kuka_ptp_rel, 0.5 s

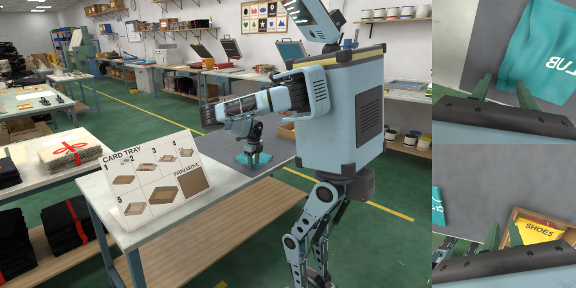R joints 84 43 -75 98 -102 96 23, 478 -233 998, 0 0 -100, 50 -87 1, 20. L joints 83 39 -113 120 -120 69 -80, 304 154 824, 0 -1 -100, 18 -98 1, 53. Torso joints 505. Base. Camera -525 1073 1474, 71 -58 -40, -64 -76 -5

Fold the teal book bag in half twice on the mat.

R: PTP_REL {A1 0.01, A2 -0.02, A3 0.00, A4 -0.06, A5 0.00, A6 0.00, A7 -0.03}
L: PTP_REL {A1 -0.69, A2 -0.31, A3 -0.25, A4 -0.86, A5 -0.62, A6 -0.54, A7 -0.12}
